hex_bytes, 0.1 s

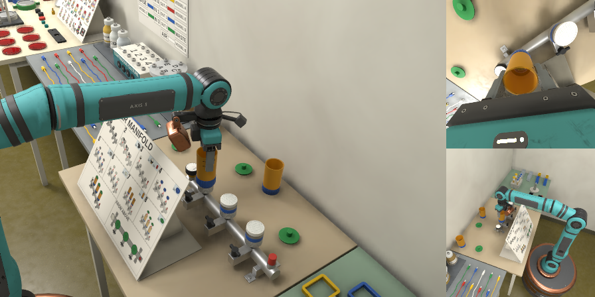R -6 724 896, 0 100 0, 24 0 -97, 57. Base. Camera 901, 3 61 80, 100 -5 0

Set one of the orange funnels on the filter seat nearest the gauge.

8007FF81580080080084B800800800
